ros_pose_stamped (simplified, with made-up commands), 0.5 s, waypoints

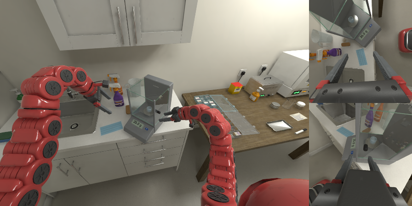R 660 -171 193, 55 54 -64, 70 -71 0, 48. L 697 120 313, 30 -32 -90, -95 -4 -30, 80. Camera 167 -17 754, 74 -15 -66, -20 -98 0
right_pose: {position: {x: 0.6605, y: -0.1713, z: 0.1935}, orientation: {x: -0.837, y: -0.345, z: -0.394, w: 0.161}}
right_gripper: {position: 0.0479}
left_pose: {position: {x: 0.6970, y: 0.1200, z: 0.3133}, orientation: {x: 0.684, y: -0.694, z: 0.223, w: 0.005}}
left_gripper: {position: 0.0800}

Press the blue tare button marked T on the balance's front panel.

right_pose: {position: {x: 0.6511, y: -0.1778, z: 0.1875}, orientation: {x: -0.837, y: -0.344, z: -0.393, w: 0.163}}
left_pose: {position: {x: 0.6979, y: 0.1200, z: 0.3130}, orientation: {x: 0.684, y: -0.694, z: 0.224, w: 0.004}}
